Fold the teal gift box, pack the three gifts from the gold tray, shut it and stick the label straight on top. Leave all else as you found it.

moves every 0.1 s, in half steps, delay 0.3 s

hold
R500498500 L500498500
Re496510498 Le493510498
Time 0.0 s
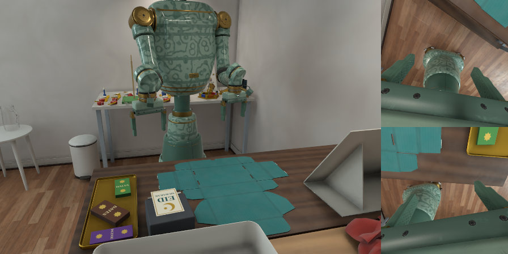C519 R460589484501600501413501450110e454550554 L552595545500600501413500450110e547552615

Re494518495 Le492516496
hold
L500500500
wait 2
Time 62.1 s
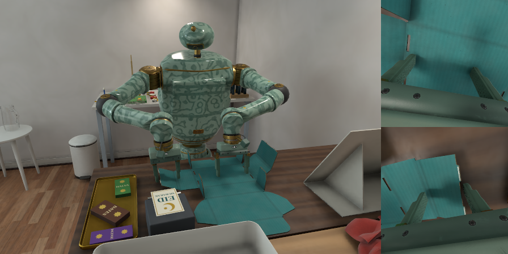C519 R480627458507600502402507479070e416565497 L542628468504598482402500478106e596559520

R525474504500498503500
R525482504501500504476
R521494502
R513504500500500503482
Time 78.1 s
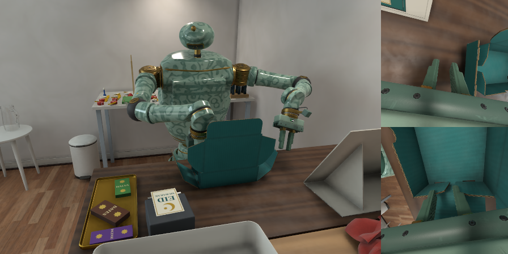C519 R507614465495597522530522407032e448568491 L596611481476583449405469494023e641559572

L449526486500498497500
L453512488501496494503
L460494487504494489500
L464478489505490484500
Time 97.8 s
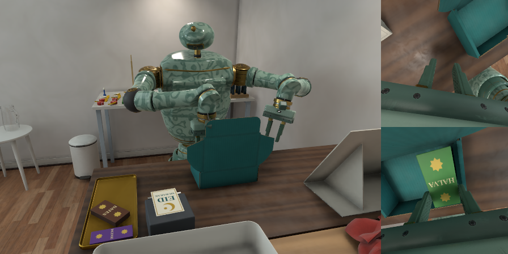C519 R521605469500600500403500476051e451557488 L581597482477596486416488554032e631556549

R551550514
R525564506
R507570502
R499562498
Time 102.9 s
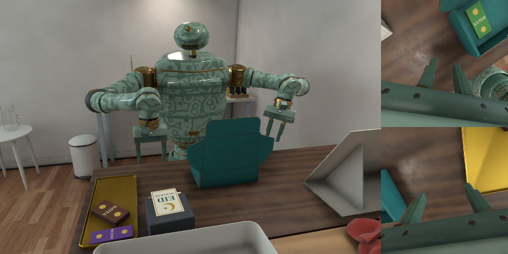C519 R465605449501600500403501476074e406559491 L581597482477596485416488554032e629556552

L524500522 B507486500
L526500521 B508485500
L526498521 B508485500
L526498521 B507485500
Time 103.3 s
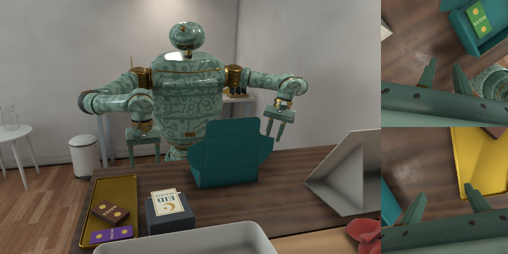C519 R460605445501600500403501476074e401559487 L581597482477596485416488554032e626555553

L527500522 B507485500
L527500522 B508485500
L526500521 B508486500
L524500519 B507486500
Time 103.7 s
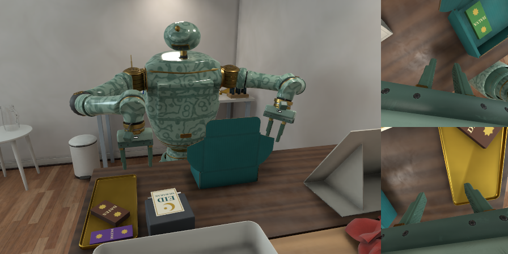C519 R454604440501600500403501476074e395559482 L581597482477596485416488554032e623555555

L524498522 B507486500
L523498520 B507487500
L522500516 B506488500
L522500516 B506488500
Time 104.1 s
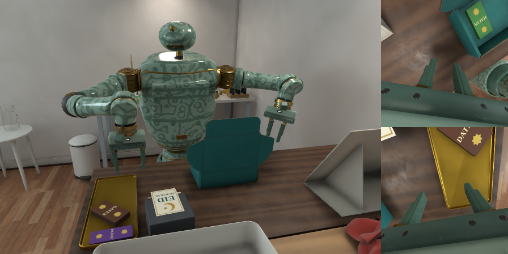C519 R449604436501600500403501476074e390559478 L581597482477596485416488554032e619554557

L519498518 B506489500
L516498515 B505490500
L514500512 B504491500
L514500512 B504493500
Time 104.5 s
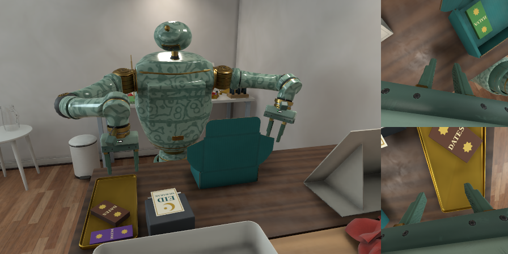C519 R444605432501600500403501476074e386559474 L581597482477596485416488554032e616553558

L510500510 B503494500
L509500508 B502495500
L508498507 B502496500
hold
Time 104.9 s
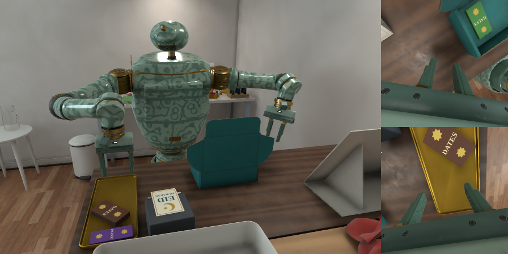C519 R441605429501600500403501476074e383559472 L581597482477596485416488554032e613552559

B501499500
hold
L500498503
hold
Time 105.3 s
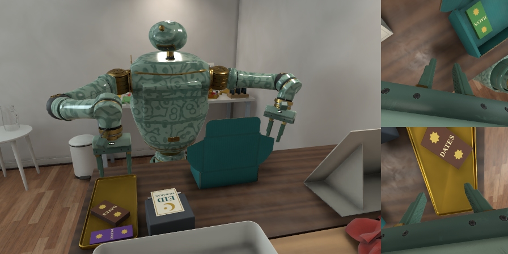C519 R440605429501600500403501477074e382559471 L581597482477596485416488554032e612552559

hold
hold
R498502494500492500500
R498506484500482500500
R497512472500466500500
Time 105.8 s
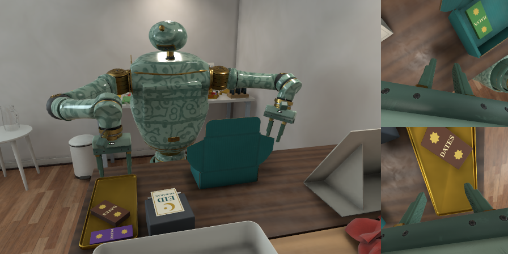C519 R440605429501600500403501476074e382559471 L581597482477596485416488554032e612552559

R497516462498454501500
R495520454498444501500
R496522451500438503500
R494522452500440503500
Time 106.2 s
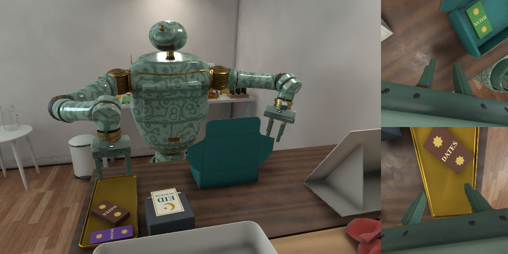C519 R440607424501600500409501459074e385562470 L581597482477596485416488554032e612552559

R495518456498446501500
R496514468497460500500
R497508480498476501500
R498502491498488501500
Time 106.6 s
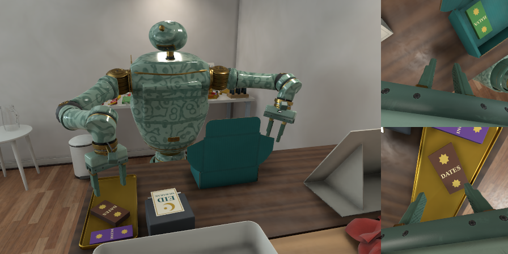C519 R439611413500600501435501424074e393566467 L581597482477596485416488554032e612552559

hold
hold
hold
R500516497
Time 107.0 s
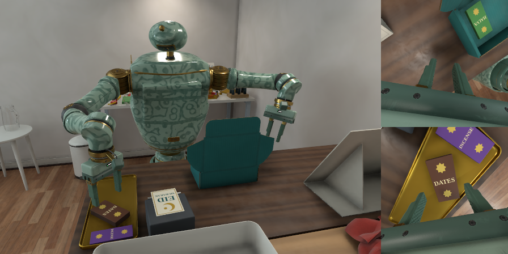C519 R439613410500600500449500414074e395567467 L581597482477596485416488554032e612552559

R500536497
R500550497
R500554497
R500544500
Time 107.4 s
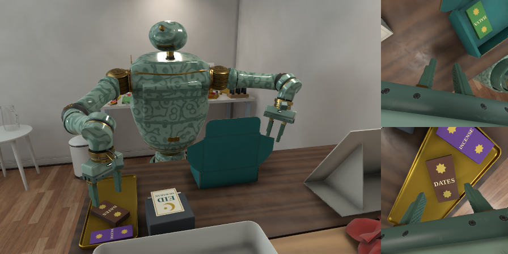C519 R439616409500600500449500414074e396569467 L581597482477596485416488554032e612552559

R501528502
R498514501
hold
R500498500
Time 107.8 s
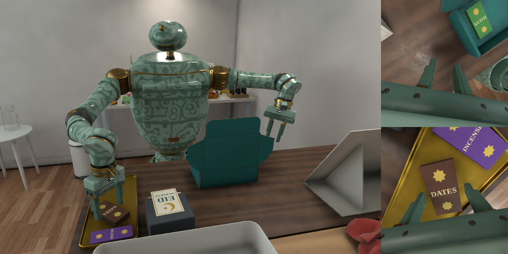C519 R439626409500600500449500414074e398573468 L581597482477596485416488554032e612552559

R500498500500500500494
hold
hold
R501498502500500500494
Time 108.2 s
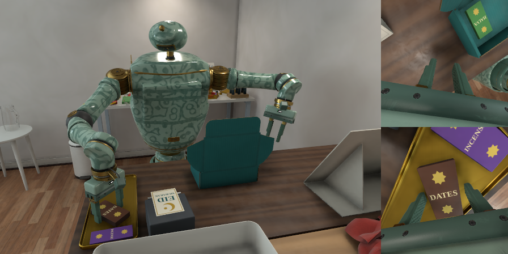C519 R439627409500600500449500414074e398573468 L581597482477596485416488554032e612552559

hold
R500498500500500500494
hold
R498498501500500500494
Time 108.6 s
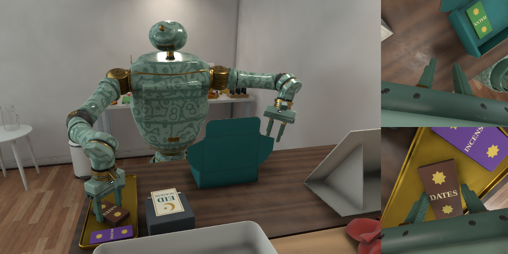C519 R439627409500600500449500414062e398573468 L581597482477596485416488554032e612552559

hold
hold
hold
hold
R500496500
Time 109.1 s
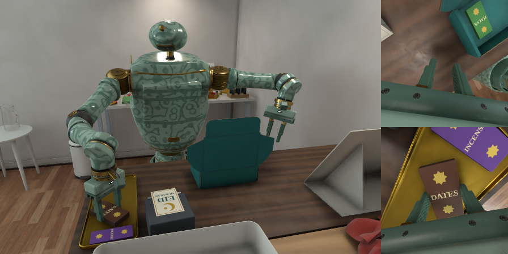C519 R439627409500600500449500414057e398573468 L581597482477596485416488554032e612552559

R501484502
R501472502
R498466501
R498468501
R501480502
R501492502
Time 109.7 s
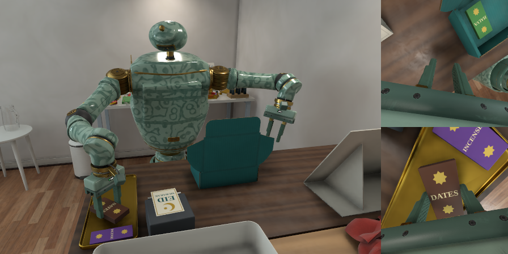C519 R439622409500600500449500414057e397571468 L581597482477596485416488554032e612552559

hold
hold
R507490512499506498500
R519478526499514498500
R533464548500522500500
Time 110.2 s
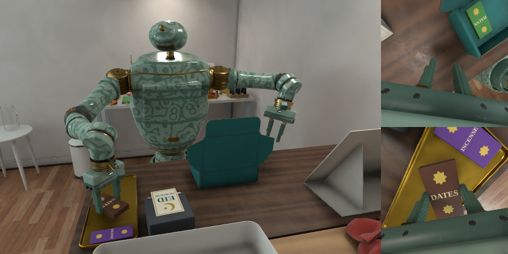C519 R439620409500600500449500414057e397570467 L581597482477596485416488554032e612552559

R548454564500530500500
R559454578500538500500
R565462586502544499500
R570470593503546498500
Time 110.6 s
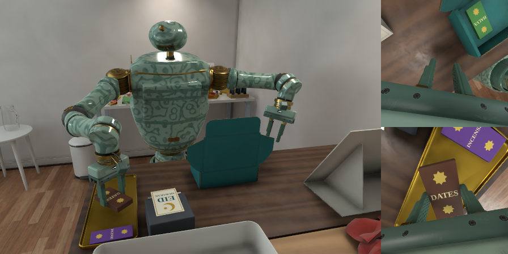C519 R444615416500600499438499421057e393567468 L581597482477596485416488554032e612552559

R572478596503546498500
R574484595502546499500e526478488
R577486592500544497500
R584488579500536497500
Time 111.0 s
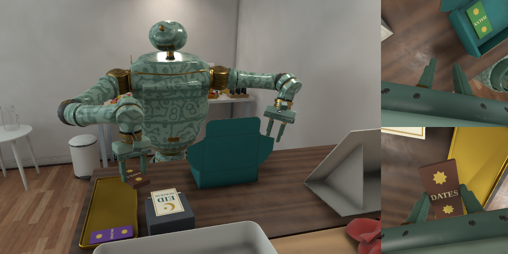C519 R458607435500600499416499445057e394561466 L581597482477596485416488554032e612552559

R594492562502526499500
R607496542502514499500
R616498531502506499500e610498493
R618500524e614504502
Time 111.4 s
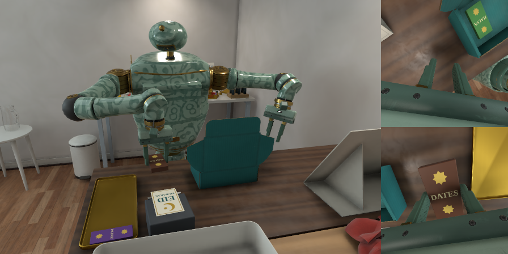C519 R475605453500600499404499472057e406556463 L581597482477596485416488554032e612552559

R620500523e614504512
R616504521
R604512519
R581530514
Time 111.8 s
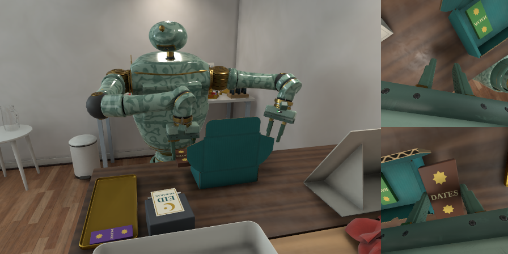C519 R499605460499600501403499476057e431555463 L581597482477596485416488554032e612552559

R554548509
R528564504
R508570501
R501562502
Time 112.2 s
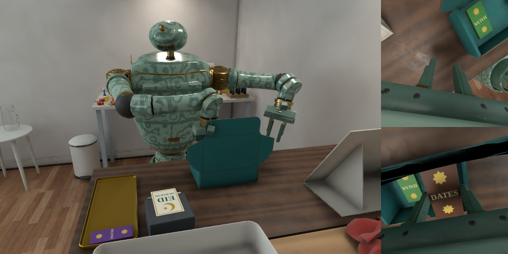C519 R519610464499600501403499476057e448559469 L581597482477596485416488554032e612552559

R500546500
R500530500
R498518501
hold
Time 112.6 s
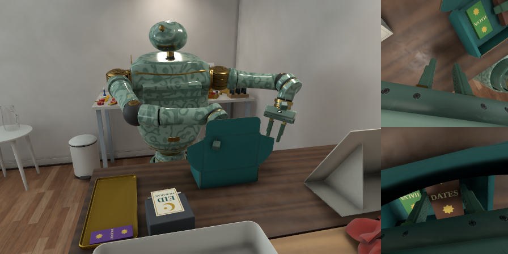C519 R522624464500600500403500476057e450567472 L581597482477596485416488554032e612552559

R498502501500500500511
hold
hold
hold
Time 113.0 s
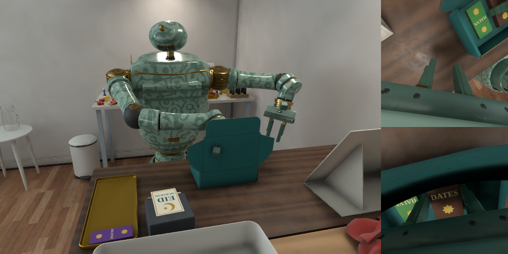C519 R522627464500600500403500476058e450568472 L581597482477596485416488554032e612552559

hold
hold
R500488500
R500474500
R498448501
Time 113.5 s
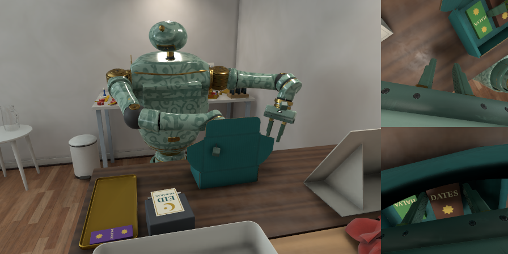C519 R521627464500600500403500476068e450568472 L581597482477596485416488554032e612552559

R494426499500500500494
R479418498
R458426494500500500496e458460477
R426448488e428476471
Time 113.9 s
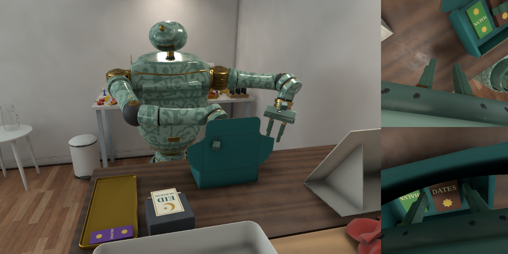C519 R521617464500600500403500476062e449562470 L581597482477596485416488554032e612552559

R400472483500500500495e404488472
R384488479e388494477
R377494480501500502496e382498486
R376498478e382502496
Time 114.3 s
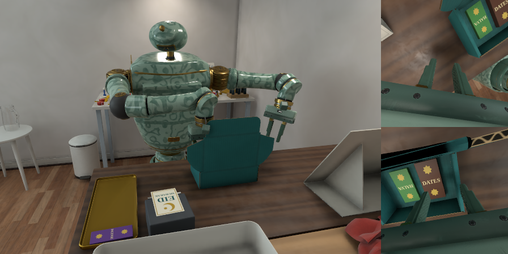C519 R507606461501600499403501476053e434556464 L581597482477596485416488554032e612552559

R380498473e386502505
R390500457498500501500e400506513
R402504439494500502497e416512518
R415508416490500500500
